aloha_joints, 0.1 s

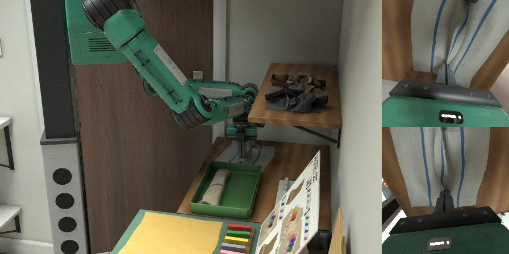R joints 36 5 -67 66 33 -79 -14, 543 16 830, 4 -1 -100, 93 -37 4, 2. L joints 22 -1 -15 66 4 -84 -97, 610 143 831, 6 -2 -100, -93 36 -6, 2. Torso joints 882. Base. Camera 113 -1744 1629, 12 93 -35, 99 -13 -1
[0.380, -0.026, -0.257, 1.150, 0.076, -1.463, -1.693, 0.02, 0.624, 0.090, -1.162, 1.149, 0.573, -1.375, -0.239, 0.02, 0.882, 0.000, 0.000, 0.000]

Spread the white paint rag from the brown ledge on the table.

[0.322, -0.022, -0.232, 1.270, 0.071, -1.445, -1.709, 0.00, 0.625, 0.109, -1.192, 1.234, 0.493, -1.408, -0.168, 0.00, 0.882, 0.000, 0.000, 0.000]
